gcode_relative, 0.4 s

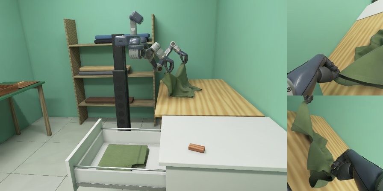R 350 -139 440, 3 1 -100, 94 35 4, 0, tips 15 39 125, 21 52 126, 3 51 126, -12 47 122, -28 49 109. L 514 334 439, 12 -6 -99, -88 46 -13, 0, tips 13 -44 125, 22 -52 126, 4 -53 126, -12 -47 122, -28 -49 109. Base. Camera 350 -1801 747, -13 94 -30, 99 12 -4

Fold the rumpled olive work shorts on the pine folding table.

T1 G91 G1 X-6.3 Y-5.3 Z-35.6 A-0.7 B1.9 C0.5 S0.0
T2 G91 G1 X-21.0 Y1.9 Z-37.7 A1.0 B1.7 C-0.2 S0.0
